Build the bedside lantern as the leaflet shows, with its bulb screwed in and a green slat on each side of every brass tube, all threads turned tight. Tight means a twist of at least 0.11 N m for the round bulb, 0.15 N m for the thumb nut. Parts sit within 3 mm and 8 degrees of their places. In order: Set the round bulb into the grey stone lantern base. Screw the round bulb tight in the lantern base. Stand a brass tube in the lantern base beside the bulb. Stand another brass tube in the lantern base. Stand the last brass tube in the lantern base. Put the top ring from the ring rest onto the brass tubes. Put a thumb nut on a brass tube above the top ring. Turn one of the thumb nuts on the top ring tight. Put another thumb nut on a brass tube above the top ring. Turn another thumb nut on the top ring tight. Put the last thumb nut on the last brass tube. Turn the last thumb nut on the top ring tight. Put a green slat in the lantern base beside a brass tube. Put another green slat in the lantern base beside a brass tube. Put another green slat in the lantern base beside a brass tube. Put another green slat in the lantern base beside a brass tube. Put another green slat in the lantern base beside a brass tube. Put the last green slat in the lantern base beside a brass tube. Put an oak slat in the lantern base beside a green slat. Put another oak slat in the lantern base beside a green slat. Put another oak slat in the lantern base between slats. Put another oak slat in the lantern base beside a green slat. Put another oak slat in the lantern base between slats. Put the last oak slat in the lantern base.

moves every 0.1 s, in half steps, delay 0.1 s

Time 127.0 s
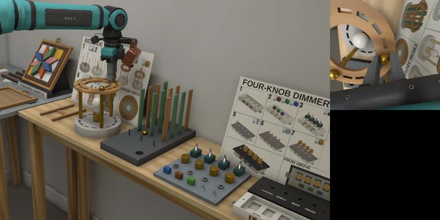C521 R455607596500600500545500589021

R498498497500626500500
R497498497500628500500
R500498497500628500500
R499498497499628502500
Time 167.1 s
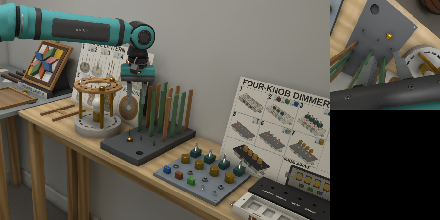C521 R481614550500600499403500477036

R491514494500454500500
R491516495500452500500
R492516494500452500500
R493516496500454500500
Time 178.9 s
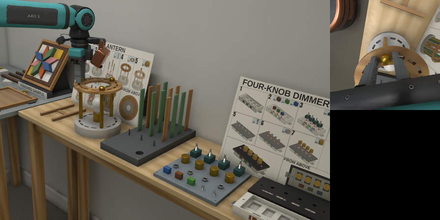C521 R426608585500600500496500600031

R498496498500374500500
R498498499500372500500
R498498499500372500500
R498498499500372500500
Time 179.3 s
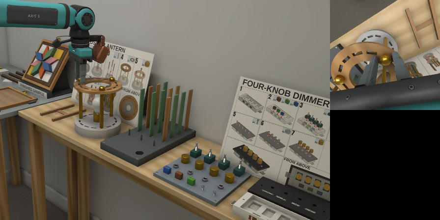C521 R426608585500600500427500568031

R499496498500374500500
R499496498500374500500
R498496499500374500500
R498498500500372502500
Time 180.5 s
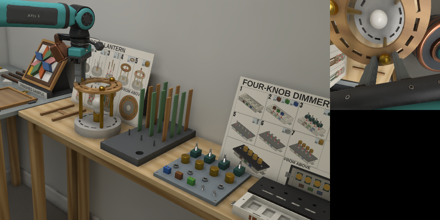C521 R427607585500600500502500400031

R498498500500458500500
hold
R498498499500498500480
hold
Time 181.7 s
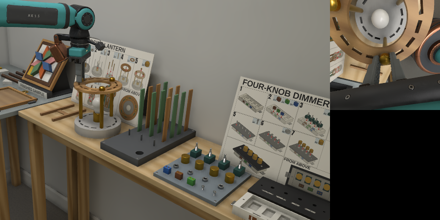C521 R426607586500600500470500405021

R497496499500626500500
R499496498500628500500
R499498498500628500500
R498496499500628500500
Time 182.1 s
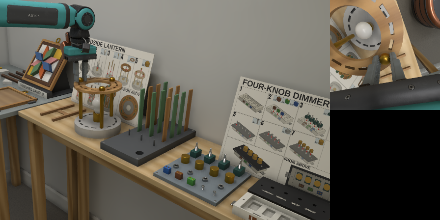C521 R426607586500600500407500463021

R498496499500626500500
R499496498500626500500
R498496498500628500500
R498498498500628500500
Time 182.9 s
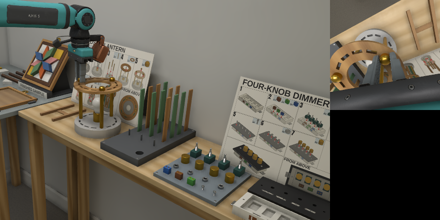C521 R426607586500600500453500588021

R498498499500628500500
R499496498500628500500
R498496498500626500500
R500496498500628500500
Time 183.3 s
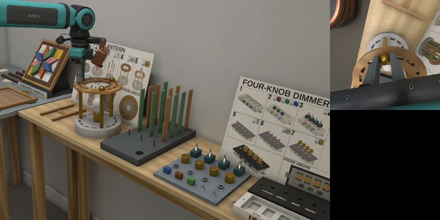C521 R426608586500600500538500593021

R499496498500628500500
R499498498500628500500
R499498498500626500500
R500496497500626500500
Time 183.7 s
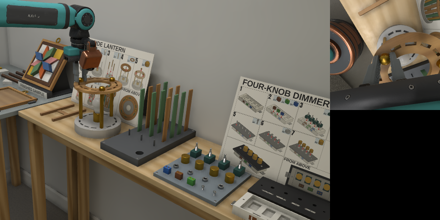C521 R426608586500600500588500548021

R499496497500626500500
R499496497500628500500
R498496498500620500500
R498496498500584500500
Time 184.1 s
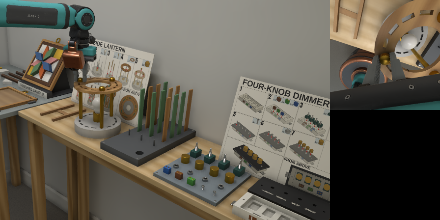C521 R426608586500600500594500465021

R499496498500542500500
hold
hold
hold
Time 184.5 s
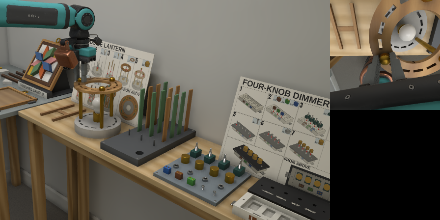C521 R426608586500600500590500455021

R499496498500500500510
R499496498500500500509
hold
hold
R497498499500492500500
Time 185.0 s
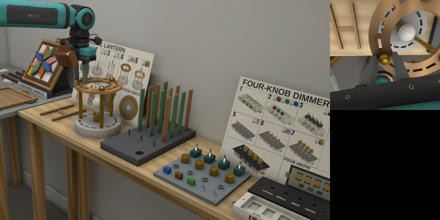C521 R427607586500600500589500455030

R497498499500456500500
R497498499500416500500
R497498499500386500500
R498498499500376500500
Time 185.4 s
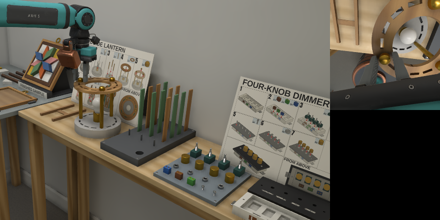C521 R427607586500600500599500485030

R498498498500374500500
R498498498500372500500
R499498497501372498500
R498498499501372498500
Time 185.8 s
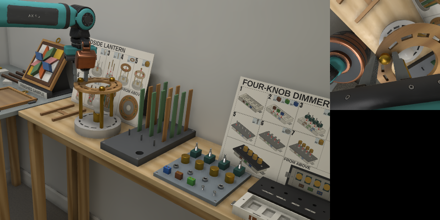C521 R426608586499600500581501559030

R499498499501374499500
R497498500500374500500
R497498499500374500500
R498496499500372500500
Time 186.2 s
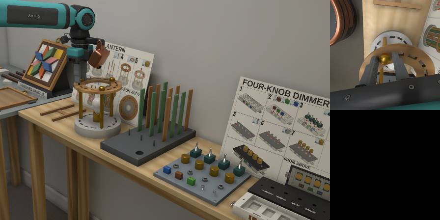C521 R426608586500600500516500599030

R498496498500372500500
R498496498500372500500
R499498497500374500500
R498498499503374499500
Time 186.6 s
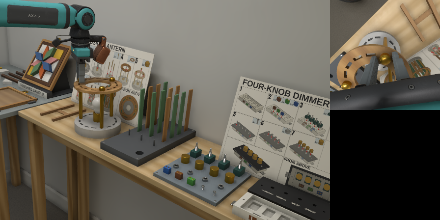C521 R426607586500600499441500581030

R498498499503374500500
R499498498500372500500
R499498498500372500500
R498498499500372500500
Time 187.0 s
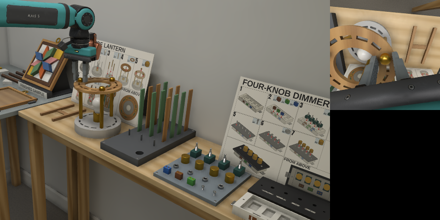C521 R426608585500600500401500516030

R498498498500374500500
R498498498500374500500
R498498499500372500500
R498498499500372500500
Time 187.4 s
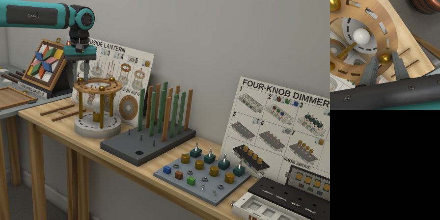C521 R426608585500600500418500442030

R498496499500372500500
R499496498500374500500
R499498498500374500500
R498498501500380500500
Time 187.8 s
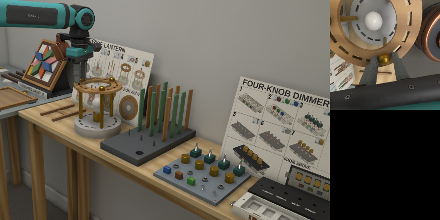C521 R427607585500600500483500402030

R498498500498416500500
R498498500498458500500
hold
R499498498500498500481
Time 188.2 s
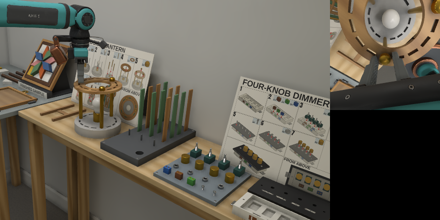C521 R427608586500600500529500404030

hold
hold
hold
R499496498500508500500
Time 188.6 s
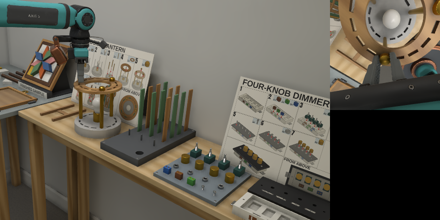C521 R427608586500600500529500404021

R499498498500544500500
R499498498500584500500
R498498498500614500500
R498498498500624500500
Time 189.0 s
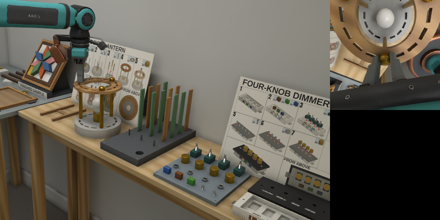C521 R427608586500600500489500401021

R498498498500628500500
R497498499500628500500
R497498499500628500500
R499498498500628500500
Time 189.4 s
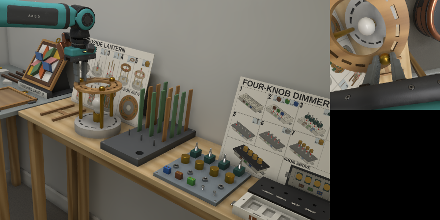C521 R426608585500600500422500437021

R498498499500628500500
R498498499500626500500
R498498499500626500500
R498498498500626500500
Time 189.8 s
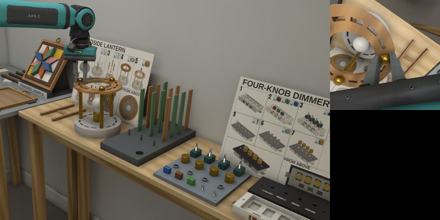C521 R426608585500600500401500510021

R498498498500628500500
R499498498500628500500
R499498498500628500500
R499498498500628500500
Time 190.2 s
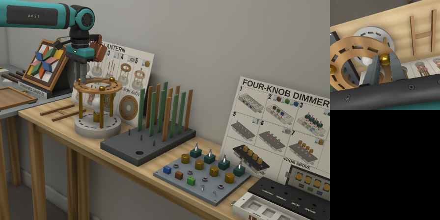C521 R426608586500600500437500578021

R498498499500626500500
R498498499500626500500
R499498498500626500500
R500498498500628500500
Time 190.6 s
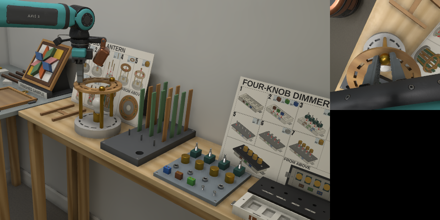C521 R426608586500600500519500598021

R500498498500628500500
R499498498500628500500
R499498498500628500500
R499498498500628500500
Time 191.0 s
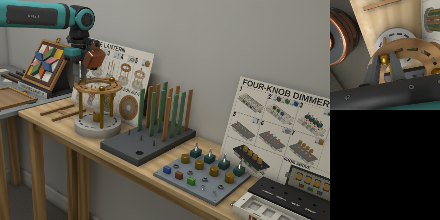C521 R426608586500600500577500564021

R500498497500626500500
R499498497500626500500
R499498497500628500500
R498498498500620500500
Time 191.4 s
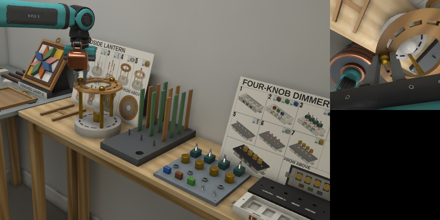C521 R426608586500600500600500491021

R498498498500584500500
R499498498500542500500
hold
hold
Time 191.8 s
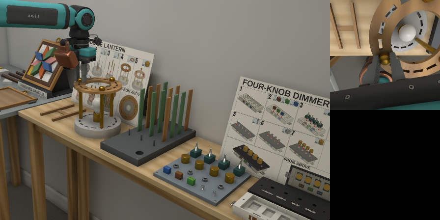C521 R426608586500600500590500456021

hold
R498498496500500500510
R498498496500500500509
R497496499500494500500
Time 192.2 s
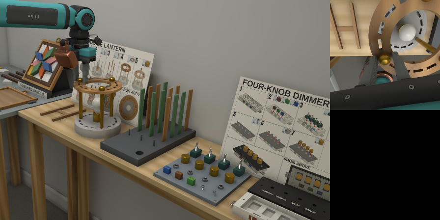C521 R427608585500600500589500455030

R497496499500456500500
R497498499500416500500
R499498498500386500500
R498498499500376500500
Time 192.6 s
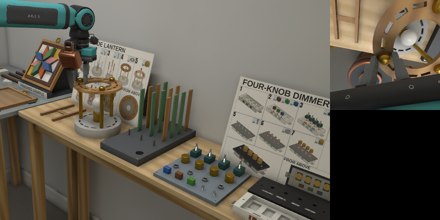C521 R427608585500600500600500504030

R498498500500372500500
R498498500500372500500
R498498499500372500500
R498496499500374500500
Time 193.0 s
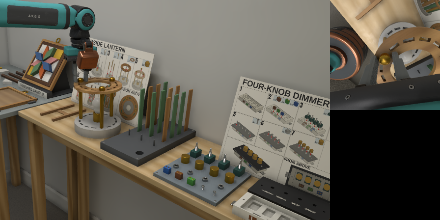C521 R427608586500600500575500567030

R499496499501374499500
R499496498502372499500
R498498496502372499500
R498498499500372500500
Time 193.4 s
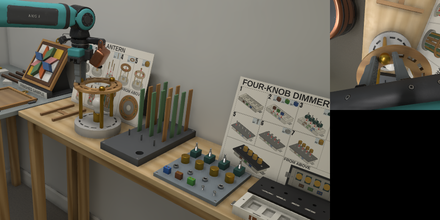C521 R427608586500600500506500600030

R498498498500374500500
R498498500500374500500
R498498499500374500500
R498498499500372500500
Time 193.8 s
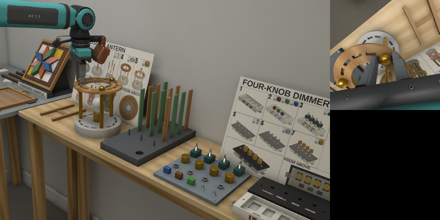C521 R427608586500600500434500575030

R498498499501372498500
R498498497502372499500
R498496496500374500500
R498496499500374500500
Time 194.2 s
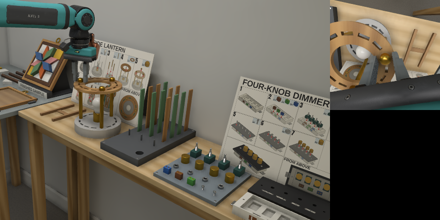C521 R426608585500600500400501507030

R500498500500374500500
R498498500500372500500
R498498499499372502500
R498498499499372502500
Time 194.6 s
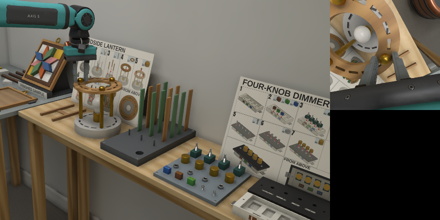C521 R426608586500600500424500434030

R498498499500374500500
R499498498500374500500
R497496499500372500500
R498498499500380500500
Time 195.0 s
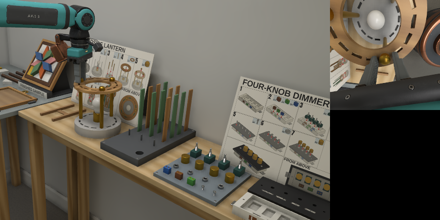C521 R426608586500600500492500400030

R498498498500416500500
R498498498500458500500
hold
R498498499500498500481
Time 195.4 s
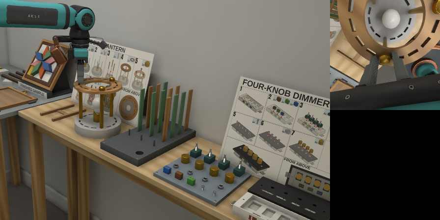C521 R426608585500600500529500404030

hold
hold
hold
R499496498500508500500
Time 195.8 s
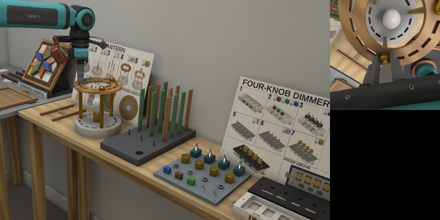C521 R426608586500600500529500404021

R499496498500544500500
R499498498500584500500
R498498498500614500500
R498498498500624500500
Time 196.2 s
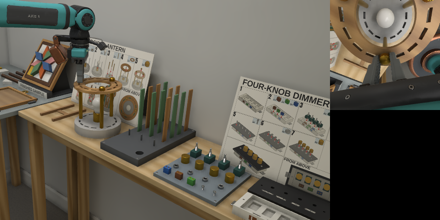C521 R426608586500600500489500401021

R498498498500626500500
R497498499500628500500
R499498498500628500500
R499498498500628500500
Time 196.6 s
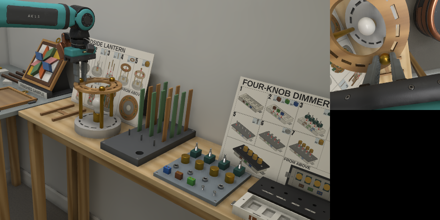C521 R426608586500600500422500438021

R498498499500626500500
R498498499500626500500
R498498499500628500500
R498498498500628500500
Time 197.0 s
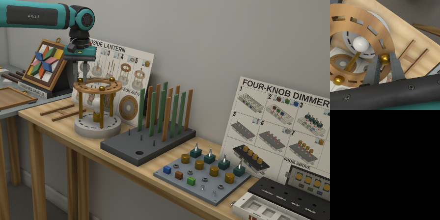C521 R426608586500600500401500510021

R500498498500628500500
R499498498500626500500
R499498498500626500500
R499498498500628500500
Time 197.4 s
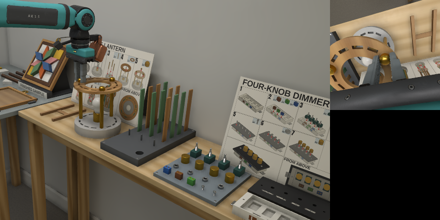C521 R426608586500600500437500577021

R498498499500628500500
R498498499500628500500
R499498498500626500500
R500496498500626500500
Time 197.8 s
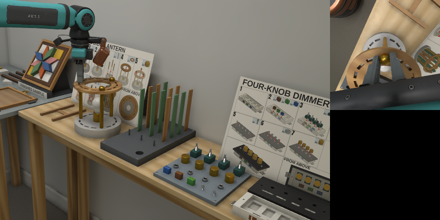C521 R426608586500600500510500600021

R500498498500628500500
R499498498500628500500
R499498498500628500500
R499498498500626500500
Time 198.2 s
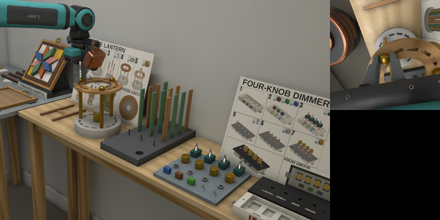C521 R426608586500600500577500564021

R498498499500626500500
R499498497500628500500
R499498497500628500500
R498498498500620500500
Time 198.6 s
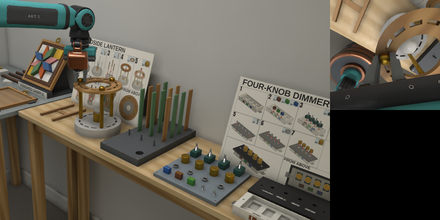C521 R426608586500600500600500491021

R500498498500584500500
hold
hold
R499496498500502500500
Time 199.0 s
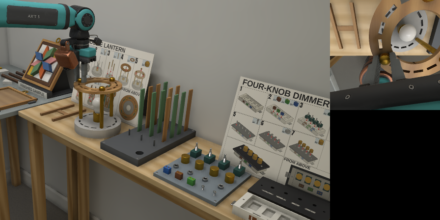C521 R426608586500600500590500456021

hold
R499496498500500500510
hold
hold
hold
